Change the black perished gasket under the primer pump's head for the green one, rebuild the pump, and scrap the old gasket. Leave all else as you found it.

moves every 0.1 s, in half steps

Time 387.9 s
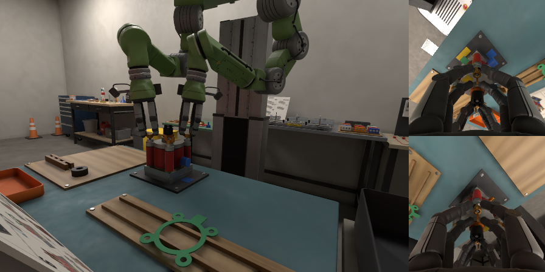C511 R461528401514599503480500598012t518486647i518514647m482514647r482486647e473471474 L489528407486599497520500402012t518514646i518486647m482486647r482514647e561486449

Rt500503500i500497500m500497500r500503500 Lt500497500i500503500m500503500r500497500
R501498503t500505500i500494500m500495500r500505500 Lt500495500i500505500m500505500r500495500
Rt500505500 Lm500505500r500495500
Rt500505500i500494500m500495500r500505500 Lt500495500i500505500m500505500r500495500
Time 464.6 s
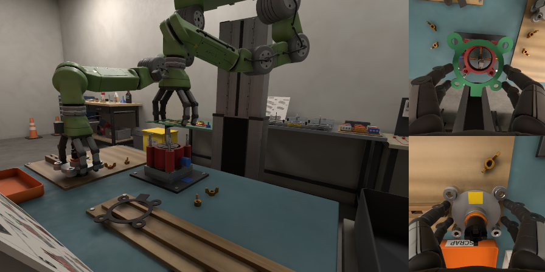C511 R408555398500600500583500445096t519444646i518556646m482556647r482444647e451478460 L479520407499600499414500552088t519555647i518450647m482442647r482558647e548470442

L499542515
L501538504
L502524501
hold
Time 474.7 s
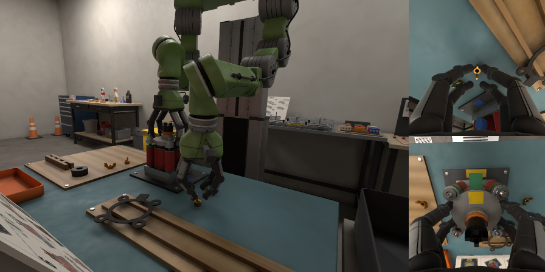C511 R475535404500600500583500445079t519452647i518547647m482547646r482452647e480485480 L500554361497599513402500480011t519514647i518486646m482486646r482514646e543481417

R501512503t499510500i500484499m500485499r500517499
Rt500503500i500495500m500495500r500506500
Rt500498500i500502500m500502500r500498500
Rt500496500i500505500m500506500r500495500
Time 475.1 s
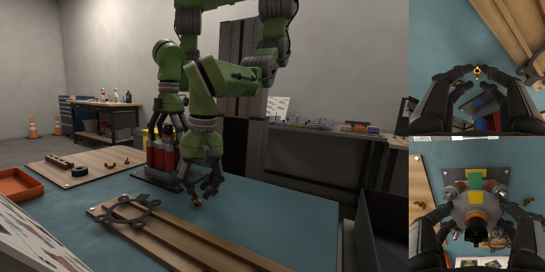C511 R475537404500600500583500445079t519452647i518547647m482546646r482452647e480485480 L500554361497599513402500480011t519514647i518486646m482486646r482514646e543481417

Rt500496500i500504500m500505500r500496500
Rt500493500i500508500m500508500r500492500
Ri500507500m500507500
Ri500505500m500505500
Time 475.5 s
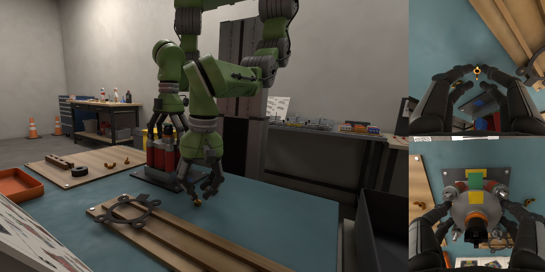C511 R475537404500600500583500445092t519445647i518554647m482554646r482446647e480486480 L500555361497599514402500480011t519514647i518486646m482486646r482514646e543481417

hold
hold
hold
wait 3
R499478502t499509500i500495500m500494500r500505500
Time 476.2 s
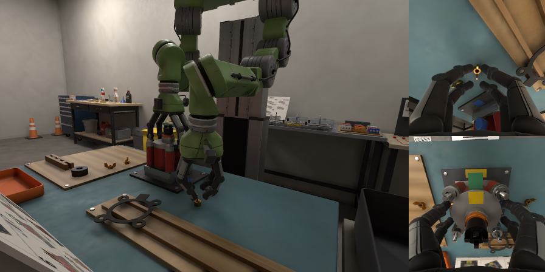C511 R475537404500600500583500445095t519445647i518556647m482555646r482444647e480486480 L500555361497599514402500480011t519514647i518486646m482486646r482514646e543481417

R499452502t499515500i500489500m500488500r500511500
R501428503i500488500m500488500r500512500
R498416506t500506500i500488500m500488500r500512500
R486424512499494502500i500488500m500488500r500512500
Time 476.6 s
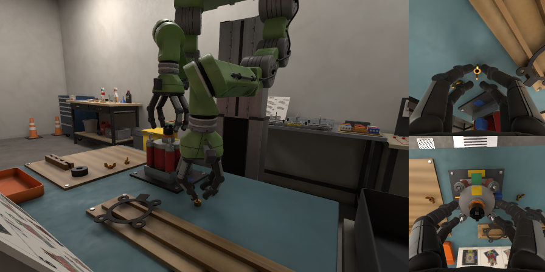C511 R475521404500600499584500445067t518458647i518542647m482541646r482458647e480480479 L500555361497599514402500480011t519514647i518486646m482486646r482514646e543481417

R468444521497484501500t500502500i500488500m500488500r500512500
R445470532496474501500t500504500i500488500m500488500r500512500
R429490542496468501500t500509500i500488500m500488500r500512500
R421502548496466501500t500512500i500488500m500488500r500512500
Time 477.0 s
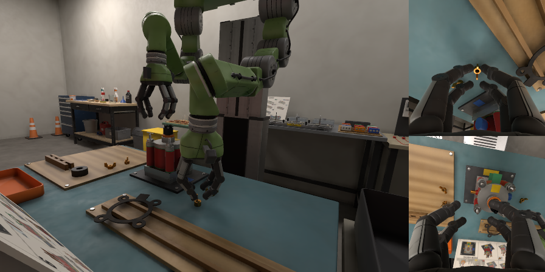C511 R463516411500600496593498463047t518465647i518528647m482527647r482472647e478477485 L500555361497599514402500480011t519514647i518486646m482486646r482514646e543481417

R424506547495466503500t500512500i500488500m500488500r500512500e491496539
R427512543495464503500t500512500i500488500m500489500r500512500e494498536 Le498504499
R432524539495464503500t500513500i500494500m500495500r500505500e496506530
R438550534495466503500t500509500r500502500e499518527
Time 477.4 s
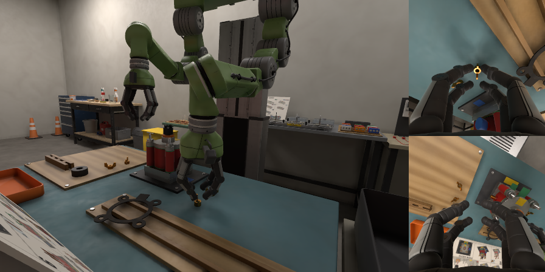C511 R447520420501600492599498488019t518481647i518516647m482516647r482483647e476477493 L500555361497599514402500480011t519514647i518486646m482486646r482514646e543482417

R444570530495468503500t500504499i500492498m500492498r500508498
R455590527495472503500t500502500i500498500m500498500r500503500
R463594522493474502500t500504499i500496499m500496499r500504499
R468596519495476503500t500509497i500491496m500491496r500509496
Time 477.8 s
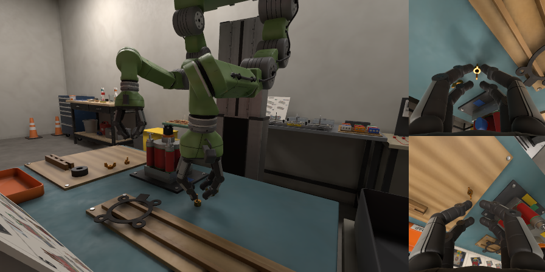C511 R438539425503599488600499509010t518486646i518512646m482512646r482488646e477483497 L500554361497599513402500480011t519514647i518486646m482486646r482514646e543482417

R472588516495478503500t500501500i500499500m500499500r500501500
R479568512495484503500i500504501m500504501r500497501
R487546508497490501500t500497502m500506503
R494524504499494502500i500504501
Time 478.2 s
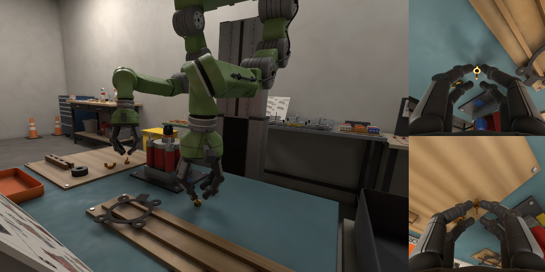C511 R433552427503599487598499520011t518486647i518513646m482513646r482487646e477487498 L500554361497599513402500480011t519514647i518486646m482486646r482514646e543482417

hold
hold
hold
hold
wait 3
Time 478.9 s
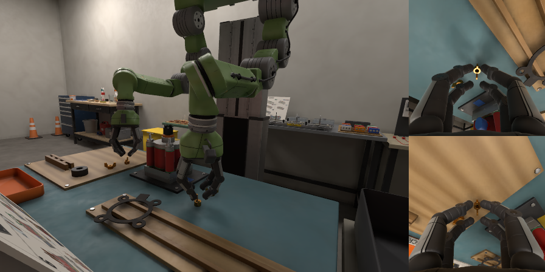C511 R433553427503599487598500520012t518486647i518514646m482514647r482487646e477488498 L500554361497599513402500480011t519514647i518486646m482486646r482514646e543482417

R503508499 L501510504
R503520499 L500520506
R503526499 L500524506
R503522499 L499522504
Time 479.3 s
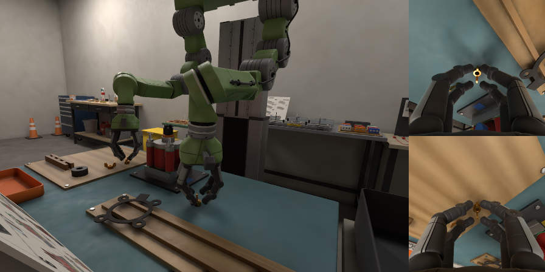C511 R434557426503599487598500520012t518486647i518514646m482514647r482487646e476489498 L500559362498599514402500480011t519514647i518486646m482486646r482514646e543483418

R501512498
L501504503
hold
Rt500503500i500498501m500496500r500502501 Lt500497500i500502500m500502500r500498500
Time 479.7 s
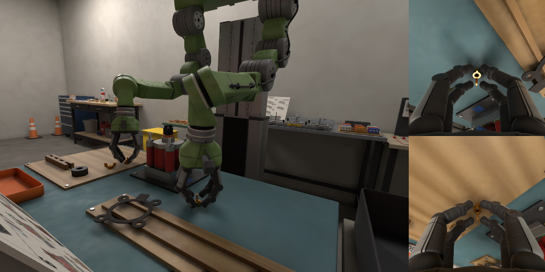C511 R433558426503599487598500520011t518486647i518514646m482514647r482487646e476489497 L500560362497599514402500480011t519514647i518486646m482486646r482514646e543484418

Rt500505500i500496501m500494500r500504501 Lt500495500i500504500m500504500r500495500
Rt500505500i500495500m500494500r500505500 Lt500495500m500504500
Rt500505500i500494500m500494500r500506500 Lt500495500i500504500m500504500r500495500
Rt500505500i500494500m500495500r500506500 Lt500495500i500504500m500504500r500495500
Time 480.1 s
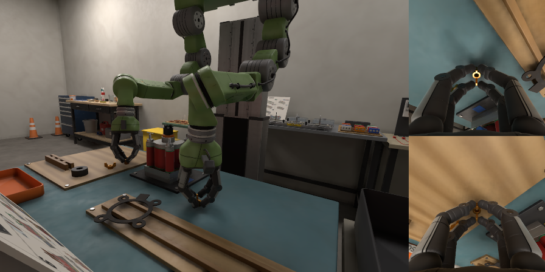C511 R433558426503599487598500520002t518492647i518510648m482508648r482491647e476489497 L500560362497599513402500480002t519508647i518490647m482490647r482509647e543484418

Rt500503499i500495498m500494498r500505498 Lt500499500i500499500m500505500r500495500
Rt500509495i500486492m500485492r500514492 Lt500496498i500506498m500505498r500495498
Rt500515491i500477487m500477486r500522487 Lt500490495i500515493m500514493r500486493
Rt500516491i500476486m500475485r500524486 Lt500484491i500524487m500522487r500478487
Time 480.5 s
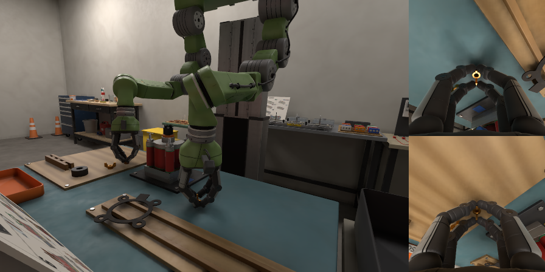C511 R434558426503599487598500520000t518493646i518508646m482506646r482492646e476489497 L500560362497599514402500480000t519506646i518491646m482492646r482507647e543484418

Ri500477487m500477487 Lt500484491i500524487m500523487r500477486
Rm500477487
R501494503 L501494503r500478487
R501490503 L501488503
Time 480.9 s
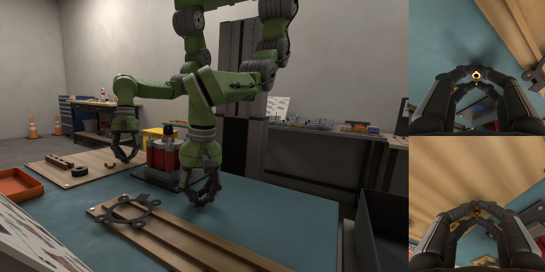C511 R434557426503599487598500520000t518494646i518508646m482506646r482492646e476489497 L500559362497599513402500480000t519506646i518492646m482492646r482506646e543484418

R501484503 L501482503
R502480501 L500480500
R502478501 L500478500
R502480501 L501480503
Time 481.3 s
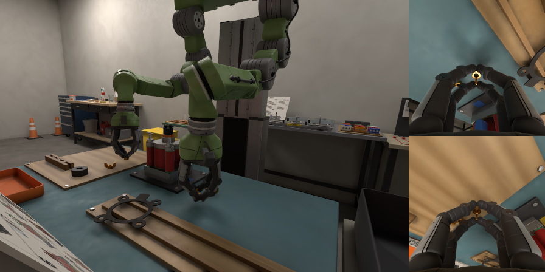C511 R434553426502599486598500520000t518494646i518508646m482506646r482492646e476488498 L500555362497599513402500480000t519506646i518492646m482492646r482506646e543483418

R501486503 L501486503
hold
hold
hold
R504478501 L501478503
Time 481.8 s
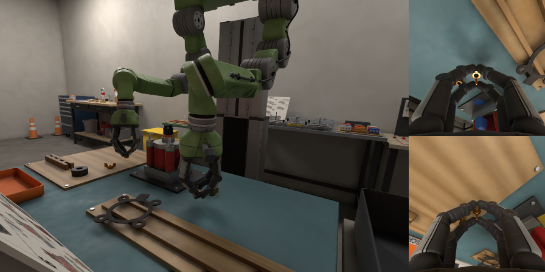C511 R434552426503599487598500520000t518494646i518508646m482506646r482492646e476488498 L500554362497599513402500480000t519506646i518492646m482492646r482506646e543483418

R509454499 L498454506
R524432497 L489430515
R542422495 L480418529
R558418492 L473412537
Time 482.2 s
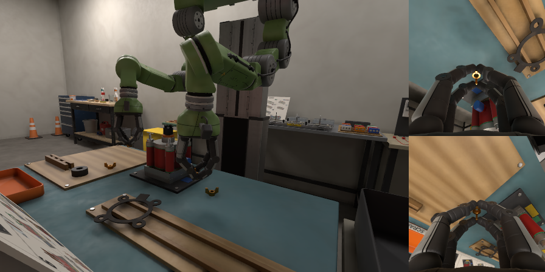C511 R438540425502599486598501520000t518494646i518508646m482506646r482492646e478485499 L497542365497599513402500480000t519506646i518492646m482492646r482506646e543479421

R564422490 L469414544
R569428489 L464420547
R574434486 L460428552
R585454486e507482504 L452448562
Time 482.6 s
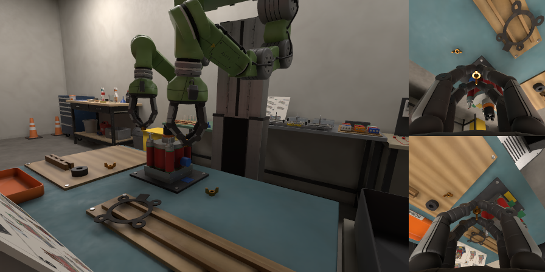C511 R453524422502599486598501520000t518494646i518508646m482506646r482492646e480481500 L490525375497599513402500480000t519506646i518492646m482492646r482506646e541474425

R591474486e507490504 L447470571
R582488487e506496502 L451486566
R566498490 L462498553
R542510493 L474510534
